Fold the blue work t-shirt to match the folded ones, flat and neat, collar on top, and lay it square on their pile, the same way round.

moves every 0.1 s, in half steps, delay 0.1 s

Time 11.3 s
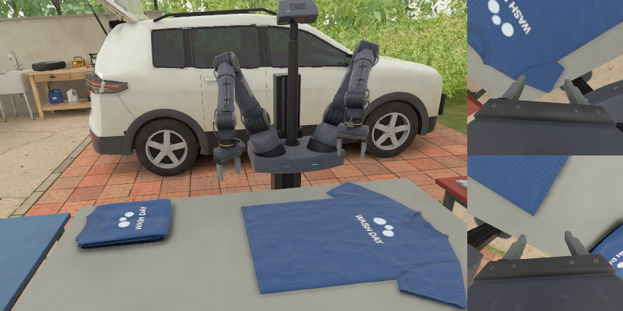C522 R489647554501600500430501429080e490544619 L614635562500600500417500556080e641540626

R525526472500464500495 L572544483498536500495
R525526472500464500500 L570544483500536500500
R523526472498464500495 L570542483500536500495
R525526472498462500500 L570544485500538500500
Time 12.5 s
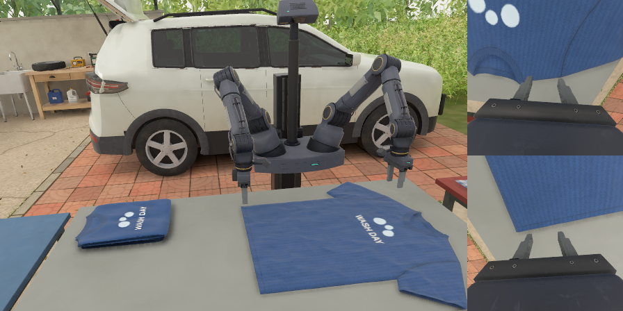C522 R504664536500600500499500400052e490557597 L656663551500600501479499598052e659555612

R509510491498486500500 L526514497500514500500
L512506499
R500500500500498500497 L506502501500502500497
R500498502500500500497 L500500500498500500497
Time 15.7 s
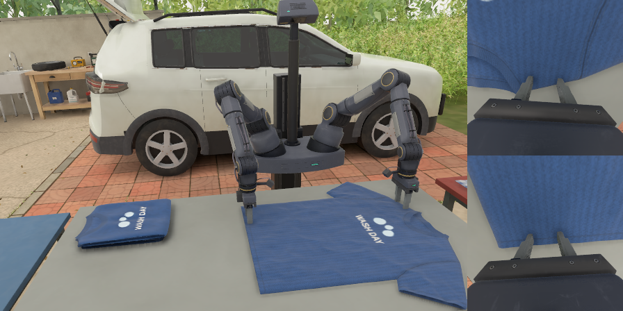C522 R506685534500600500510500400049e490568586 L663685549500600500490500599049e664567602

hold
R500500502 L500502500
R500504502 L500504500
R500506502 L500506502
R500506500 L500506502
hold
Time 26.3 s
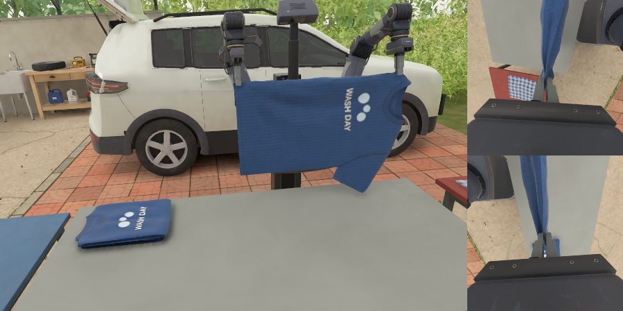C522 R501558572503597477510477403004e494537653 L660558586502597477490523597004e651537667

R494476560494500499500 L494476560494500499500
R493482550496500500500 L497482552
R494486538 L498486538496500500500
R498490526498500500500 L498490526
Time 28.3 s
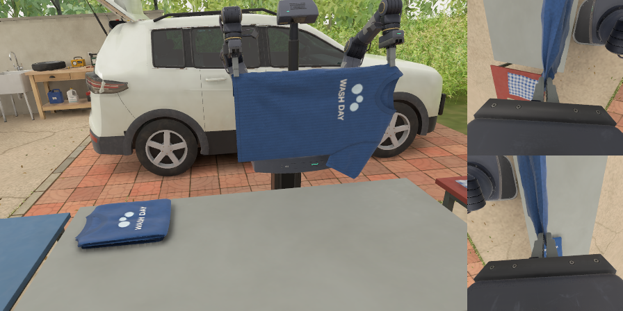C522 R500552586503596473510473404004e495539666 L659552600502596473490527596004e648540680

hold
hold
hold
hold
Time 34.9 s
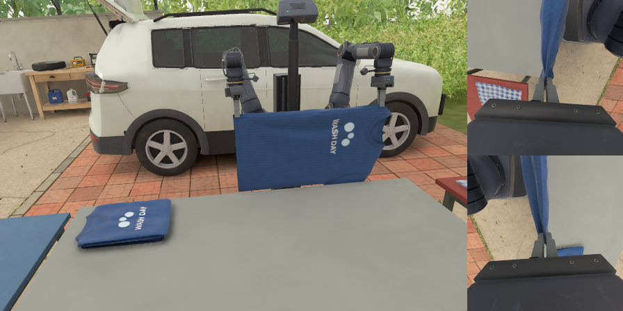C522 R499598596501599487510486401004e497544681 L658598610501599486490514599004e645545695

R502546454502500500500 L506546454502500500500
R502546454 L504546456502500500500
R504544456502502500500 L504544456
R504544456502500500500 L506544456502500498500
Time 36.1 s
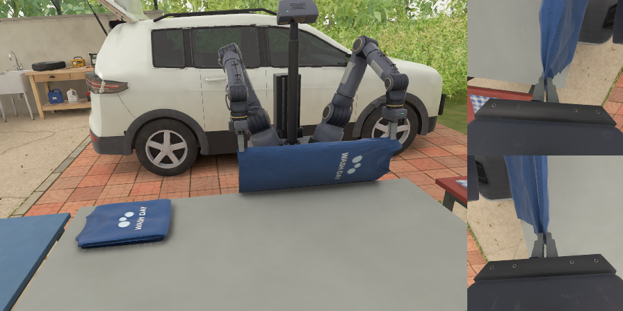C522 R502626567502600491510491401004e494537644 L661626581501600491490509599004e652537658

R505542452 L507540452498500500500
R505540452498500500500 L507540452
R505540450498500500500 L505540452
R505540450 L505540452498500500500
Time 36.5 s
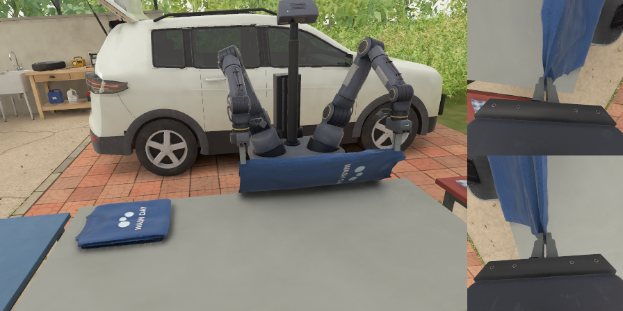C522 R503635556501600491510491401004e494539630 L662635571501600491490509599004e654539645

R505538452498500500500 L505538450
R503536452 L507538452
R503538450496500500500 L507538450496500500500
R505538450 L505538448
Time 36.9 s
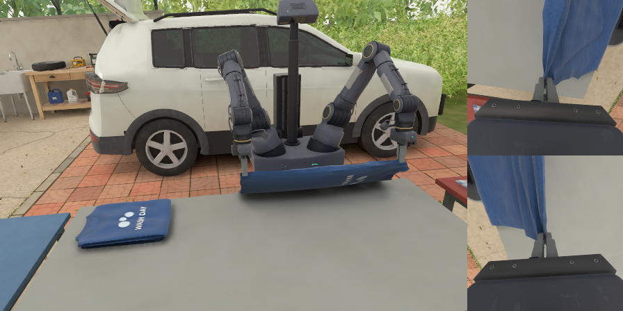C522 R504643546502599490510490401004e494543617 L663643560501600490490510599004e655542632

R505536450 L505536450
R505534448 L505534448
R505534448 L507532448498500498500
R505532448498500500500 L505534450
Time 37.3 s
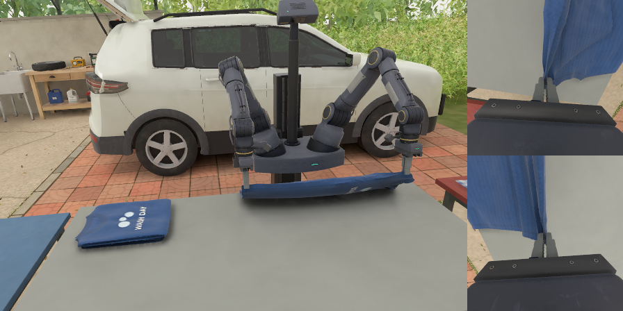C522 R505651535502599489510489401004e495548605 L664651549501599489490511599004e656548620

R505532448496500500500 L505534448496500500500
R505532448494500501500 L505532446494500499500
R505532446494500501500 L507530446494500499500
R505530444494500499500 L507530446494500499500
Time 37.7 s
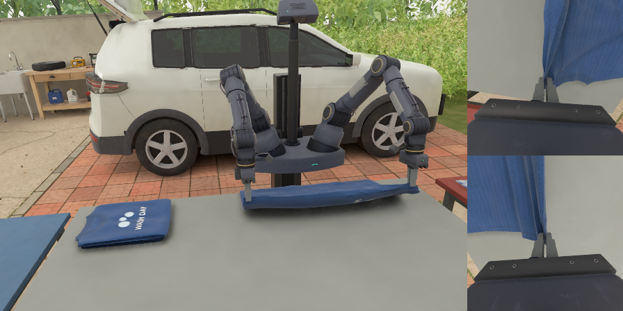C522 R506659523502599487510487401004e496555595 L665659538501599487490513599004e657555610

R505530444494500499500 L507530444494500499500
R505530444492500499500 L505530444494500499500
R505528444492500499500 L505528444494500499500
R506528442494500499500 L507528444494500497500
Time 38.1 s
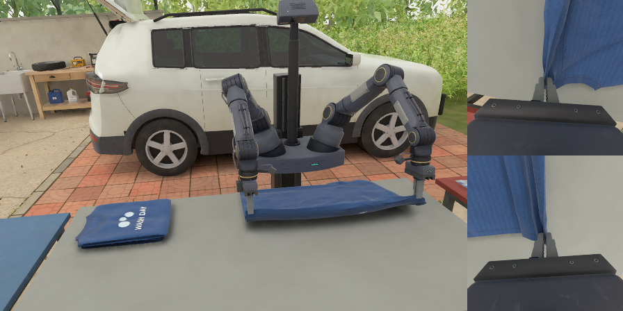C522 R508665511502599483510483402004e498563586 L666665526501599484490517598004e657563601

R506526442494500499500 L508526442492500497500
R506526442494500499500 L506526440492500499500
R504526442492500499500 L506526440494500499500
R506526440492500499500 L506524440494500499500
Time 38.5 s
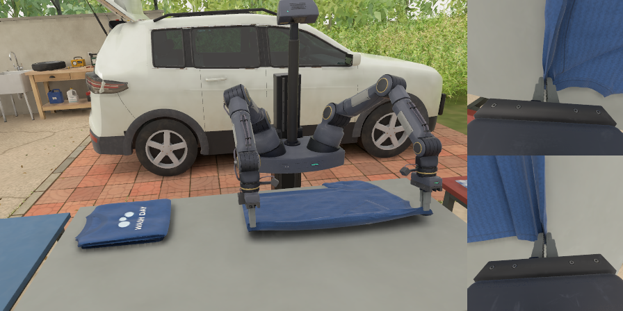C522 R509671499503598480510480403004e500573578 L668671514502598479490521597004e657573593

R506524440492500501500 L506524440492500499500
R506520440492500501500 L508522442490500499500
R506518438488500499500 L508520440488500499500
R506518440488500499500 L506516440488500499500
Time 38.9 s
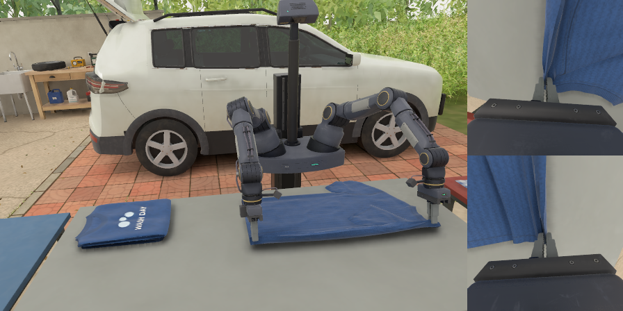C522 R510677486503597475510475404004e503584571 L669677501502597475490525596004e656585586

R505516448488500499500 L505514446488500497500
R504512456490500499500 L504512456490500497500
R501506466492500499500 L503508466492500499500
R502504476 L502504478
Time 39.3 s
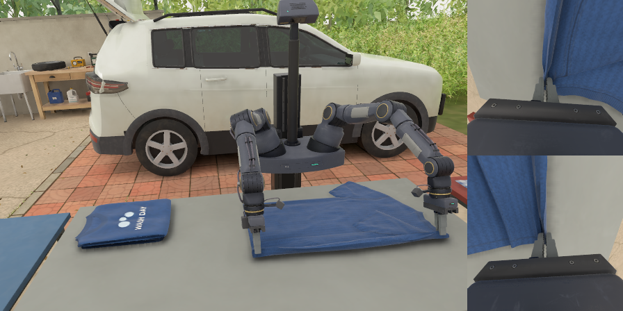C522 R511680475504595468510468406004e505595567 L670680490503595468491532594004e655596581

R501502490 L501502490496500500500
R500500498498500500500
hold
L502496502
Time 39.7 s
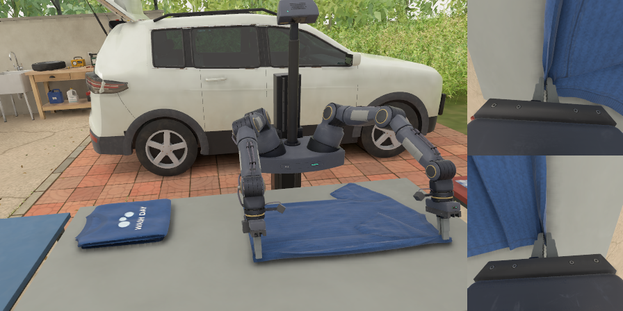C522 R512681471504594467510466406004e507600566 L670681486503594466490534593004e654600580

hold
hold
hold
hold
R500496504 L500496504
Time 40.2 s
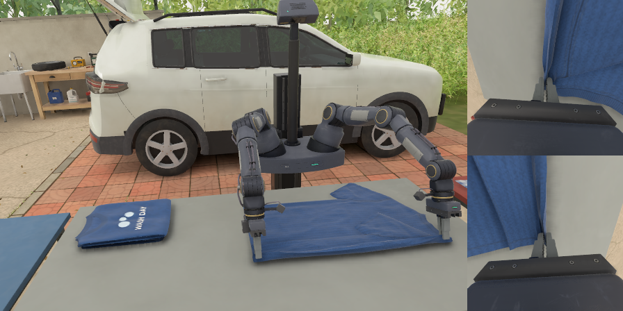C522 R512681471504594466510466406004e506600566 L671681486503594466491534593004e654600580

hold
R500496504498500502500
hold
hold
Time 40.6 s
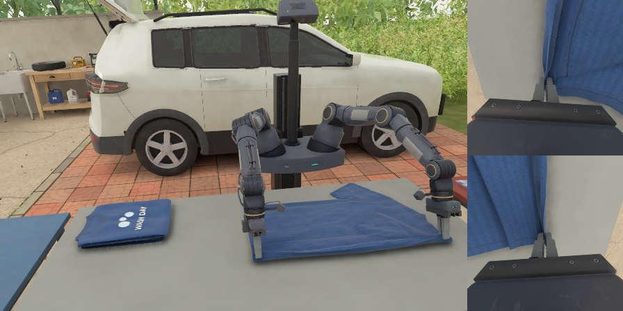C522 R512681472504594466510466407004e506599566 L671681486503594466490534593004e654600580

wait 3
R500498502500500500511 L500498504500500500511
L500498502
R500498500500500500526 L500498498500500500526
R500498498 L500496496
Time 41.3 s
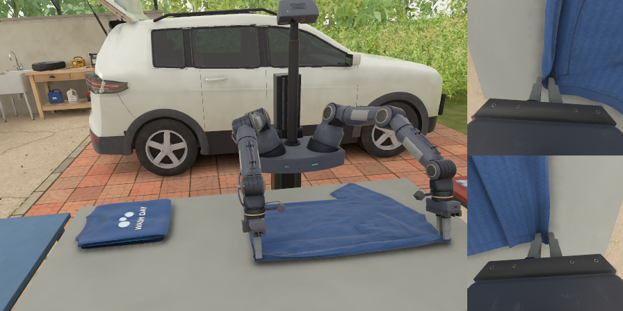C522 R511681472504594466510466407021e506599566 L671681486503594466491534594020e654600580

R502496496500500500516 L498494496500500500518
R503492494 L498494496
R500492496500500500511 L498494496500500500511
R500494498 L500494498
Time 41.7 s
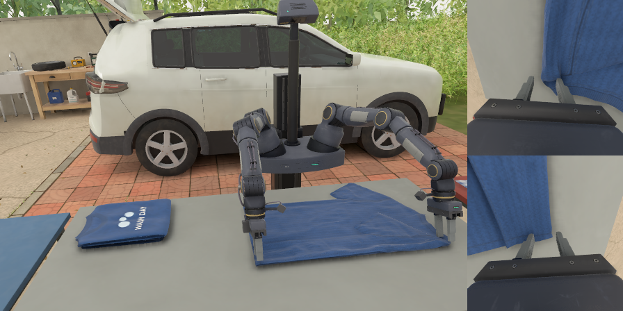C522 R512680470503594466510466406051e507601565 L671680485503594466491534594052e653602579

R500494502 L500492502
R502490502 L500490504
R500486504 L500486504
R500478504 L500478504
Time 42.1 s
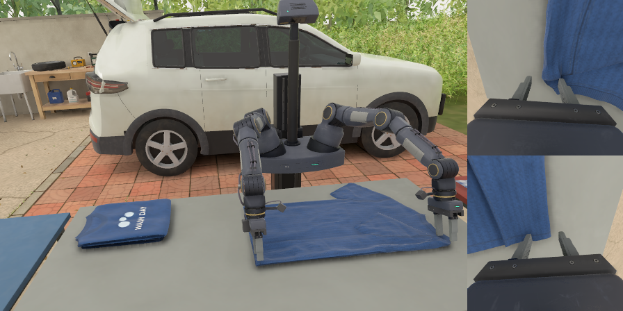C522 R512679470503594466510466406055e508601565 L671679485503594466490534594055e653602579

R499466508 L499466508
R499450512 L497452512
R498444518 L498444518
R498444522 L498444522
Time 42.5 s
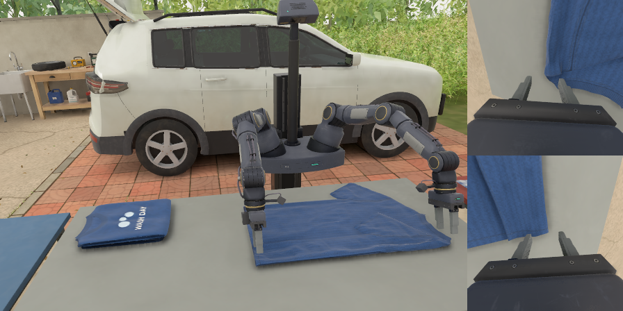C522 R512671471503594466510466406055e507596566 L670671486503594466490534594055e653597580

R498450522 L498450524
R498470516 L498468518
R499488508
hold
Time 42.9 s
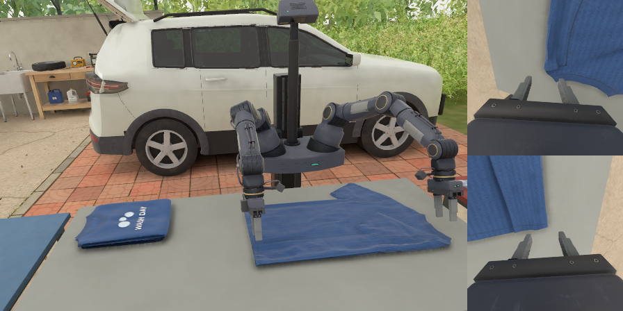C522 R511663474503594466510466407055e505586570 L670663489503594466490534594055e654587584

hold
R499500514 L493498513
R498498524502500500500 L485498527502500500500
R497498536504500500500 L478498544504500500500
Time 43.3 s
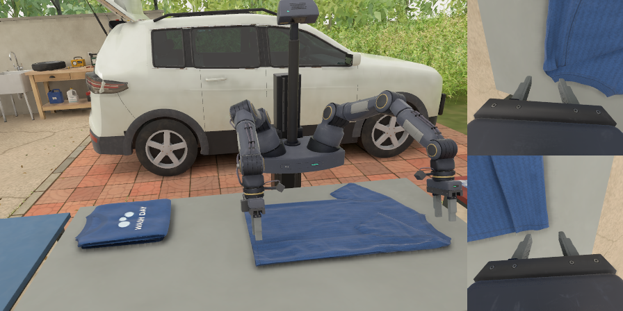C522 R511664476503594466510466406055e505585570 L670664490503594466490534594055e654586584

R498498546506500501496 L473498556506500501496
R496500560508500501500 L467498573506500501500
R496500566508500501495 L462500583508500501495
R495500570508500501500 L458500586510500501500
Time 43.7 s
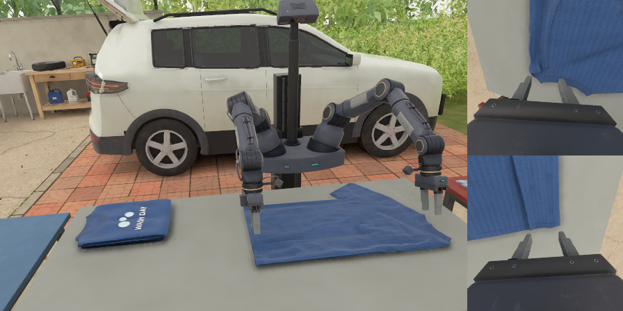C522 R511664485503596471510471405055e502578574 L664664503503595470490530595055e654575590

R493502570510502501497 L459500587510500501500
R495502570510500501500 L459500589510500501500
R497502570510500501500 L461502589510500501496
R495502568510500501500 L464502585510500501500
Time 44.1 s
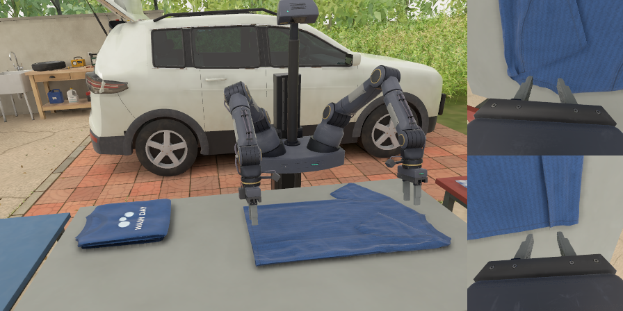C522 R510664499502597477510476403048e500569581 L655664520502597476490524597046e652563598

R495504568510500501496 L465502587510500501500
R495504568510500501500 L465502587510500501500
R495504568510500501500 L465502587510500501497
R496504566510500501500 L468504585510500501500
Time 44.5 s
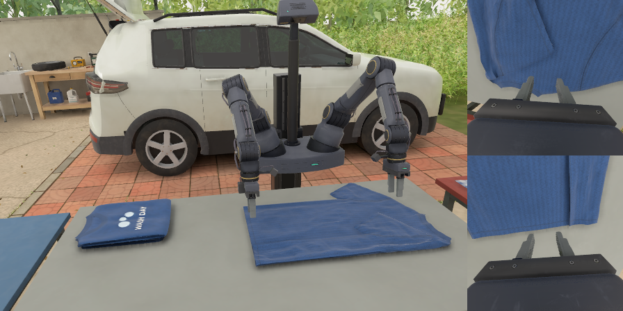C522 R509665513501599483510483402044e498563586 L648665538502598483490517598043e650555606

R496506564510500501496 L468504583510500501500
R498506564510500499500 L470504585510500501500
R496506566510500499500 L469504587510500501497
R496508566508500501500 L471504588508500503500
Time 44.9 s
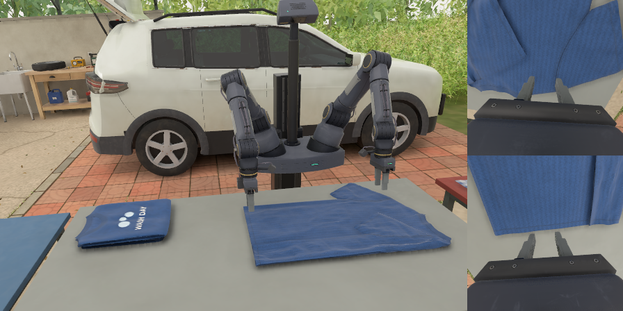C522 R508667526502599490510490401040e497559591 L641666555501599489490511599040e648549612

R496512562508500501500 L474506584508500503500
R498516562506500501500 L474514584508500501500
R496522562506500501500 L474524582508500501500
R496528560506500501500 L476532584506500501500e478494500
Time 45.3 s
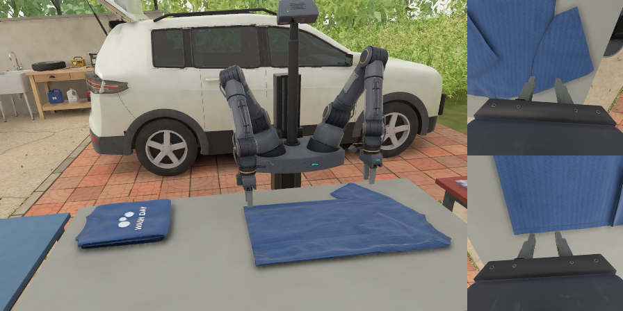C522 R507670539501600495510495401040e496555595 L636668573501600495490505599040e647545618

R498532558506500501500 L478538580506500501500
R499530550504500500500 L479536570506500501500
R498526542504500500497 L484532561506500501497
R499518532 L490524545
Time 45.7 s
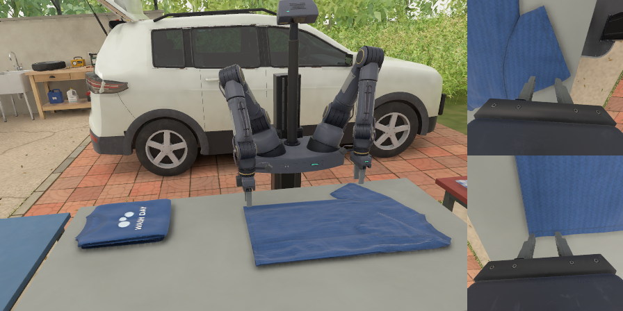C522 R506676550501600498510498401040e495555597 L631676588500600499490501599040e642544617

R500514524502500500500 L493518533
R499506514 L496508518500500500497
hold
R500498502
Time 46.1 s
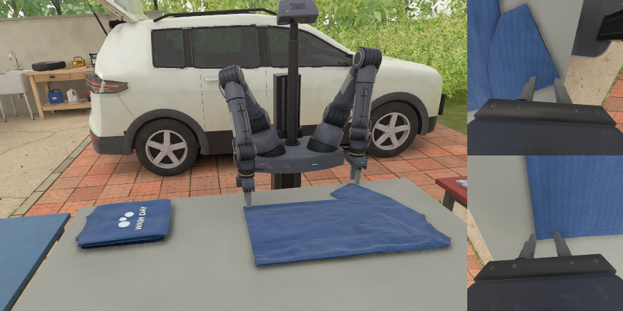C522 R506679554501600500510500401037e495555596 L630679593500600500490500599037e639545614

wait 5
L500500500
hold
hold
L502500502
hold
hold
R500502500 L500502502
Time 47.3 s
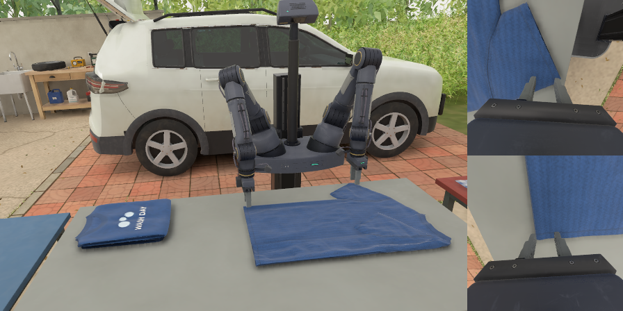C522 R506679554501600500510500401037e495555596 L630679593500600500490500599037e639545614

R500506500 L500506504
R500512500 L500512504
R500514500 L502516504
R500518500 L502520502
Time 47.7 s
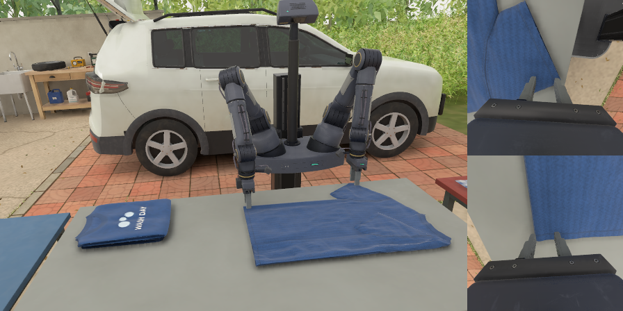C522 R506681554501600500510500401037e495556595 L630681594500600500490500599037e638546612

R502522500 L502522504
R502520500 L502520504
R500516500 L502518504
R500512502 L502514502500500500500
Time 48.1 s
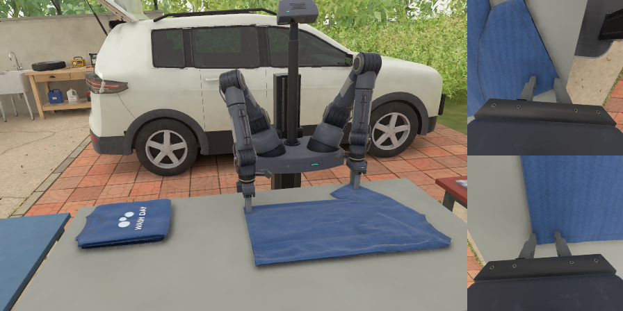C522 R506685553501600500510500401037e495558592 L630685594500600500490500599037e636549607

R500510502 L500510502
hold
hold
hold
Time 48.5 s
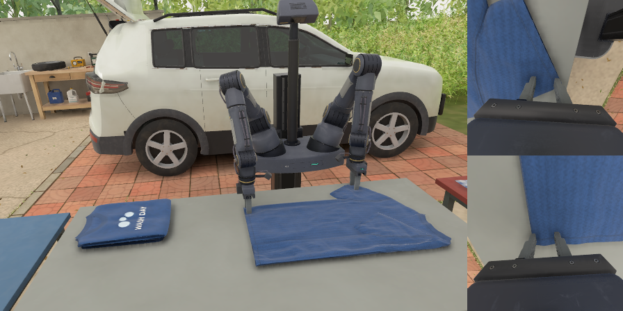C522 R506686553501600499510499401037e495559591 L630686594500600500490500599037e636550605

hold
R502504500502500500495 L502506500500500500495
R502504498502500500490 L502506498500500500490
R502504496 L500506496500500500490
R502504496500500500490 L501506494500500500490
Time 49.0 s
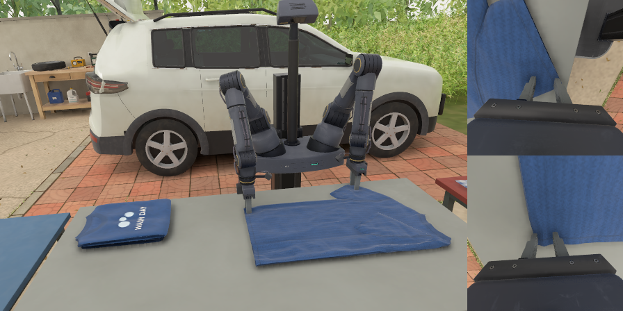C522 R506686552500600500510500401028e496560591 L630686594500600500490500599037e636550606

R502504498500500500495 L501506494
R500504498500500500497 L502506498500500500490
R500504496 L502506496
R502504496500500500490 L503506494498500500490
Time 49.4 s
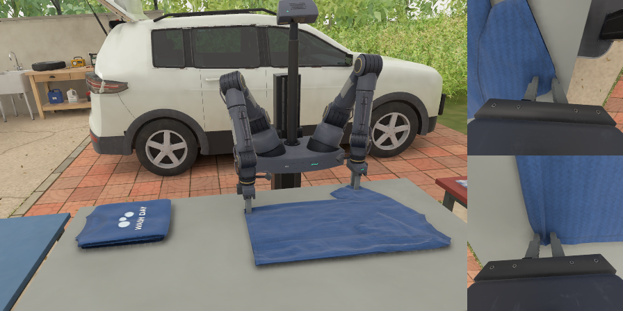C522 R506686551500600499510499401021e496560590 L630686593500600501490499599027e637551605

R502504498 L501506494
R502504498502500500497 L500506496500500500490
R502504498 L500506496
R502504498500500500497 L502506496500500500497
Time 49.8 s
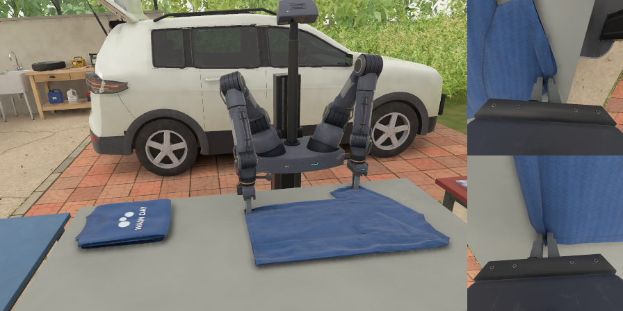C522 R506686550500600500510500400008e496560590 L630686592500600500490500599009e637551605

R502504496 L503506494
R502504496 L503506494
hold
L500506498498500500495
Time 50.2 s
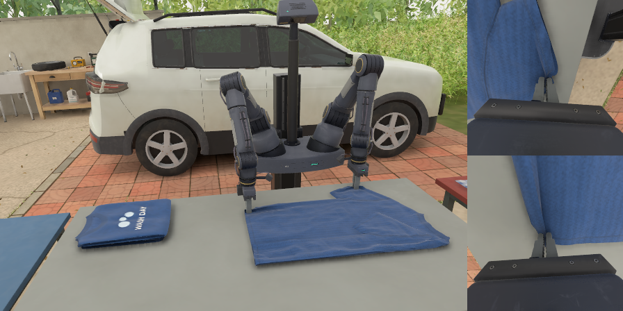C522 R507686550500600500510500400004e496561589 L631686591500600500490500599004e638551605

hold
R500504500
L500506500500500500500
hold
hold
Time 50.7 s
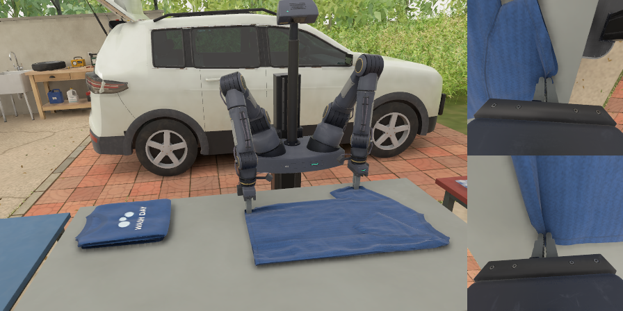C522 R507686549500600500510500400004e496561589 L631686591500600500490500599002e638551605

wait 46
R500502500 L500500498
R502498500502500500500 L500492498
R502494500 L500480496
R500490500502500500500 L500468496
R500484500502500500500 L501460490
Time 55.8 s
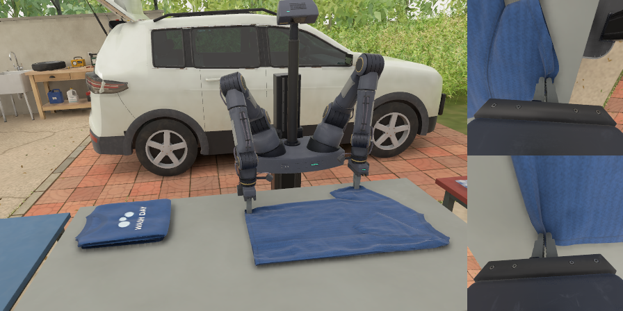C522 R507686549500600501510501400004e496561589 L631684590500600500490500599002e639550607

R500480498502500500500 L501456486
R500478496504500500500 L502452482
R501480494 L504454480
R501482492504500500500 L504454476
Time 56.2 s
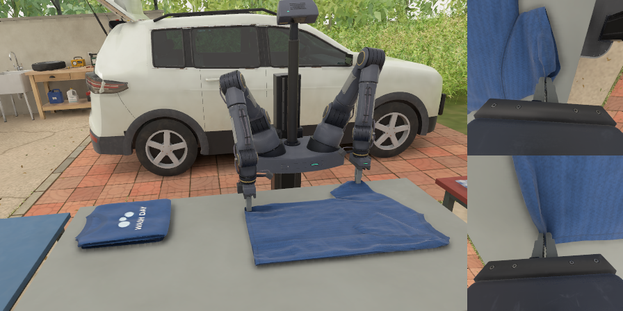C522 R507682548500600503510503401004e496559591 L631676587500600500490500599002e643545616

R503482492 L503456472
R503482492502500500500 L503458470
R501482492502500500500 L505460468
R501484490504500500500 L505462464
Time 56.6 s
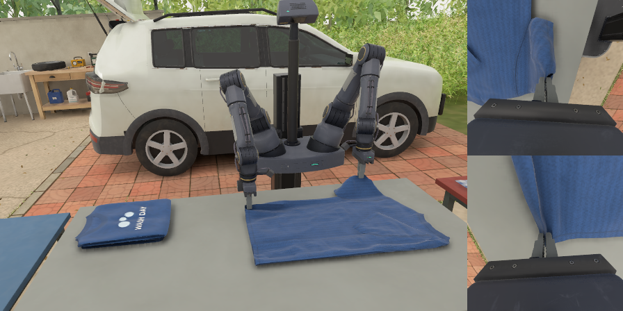C522 R507679546500600505510505401004e496559591 L632666581500600500490500599002e646543622

R501484488504500500500 L504464462
R501486488504500500500 L504466460
R501486486 L504468458
R501488486502500500500 L506472458
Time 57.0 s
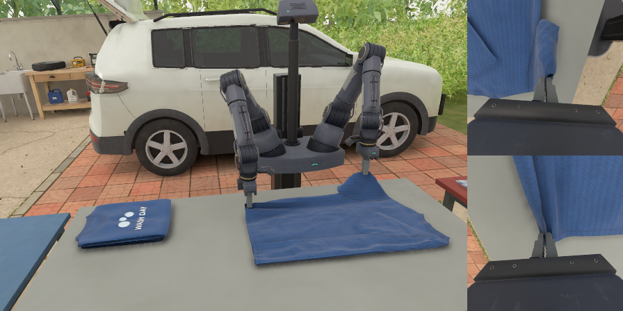C522 R507675544500600507510507401004e496559591 L633659573500600500490500599002e646542624

R501488486504500500500 L506474456
R501490486 L507478452
R501490486504500500500 L505480450
R502492484 L505484450
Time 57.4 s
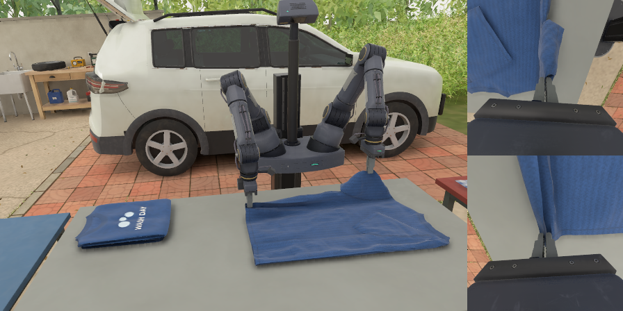C522 R508673541499600510510510401004e497560590 L634653563500600500490500599002e646543621

R502492484504500500500 L507486450
R502494484 L507490450
R502494484502500500500 L507492448
R502496484504500500500 L505496448
